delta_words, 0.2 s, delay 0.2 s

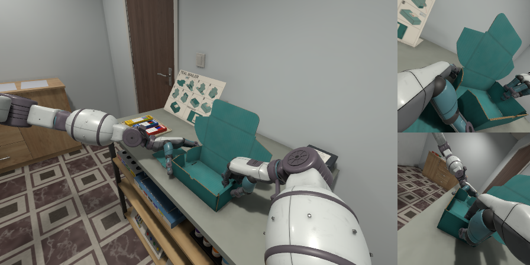R 132 452 443, -18 96 19, -66 -27 71, 0, tips 23 47 151, 25 75 154, 9 56 79. L -15 474 602, 64 44 -63, -72 5 -70, 119, tips 22 33 141, 30 -148 142, 6 -148 143. Base. Camera 509, 3 48 88, 100 -5 0

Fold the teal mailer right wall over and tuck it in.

R left 2 up 1 away 3 tipnear 13 tipright 13 open 1t502514495i503480492m500500500 L down 1 away 1t501500499i500500500m500500500
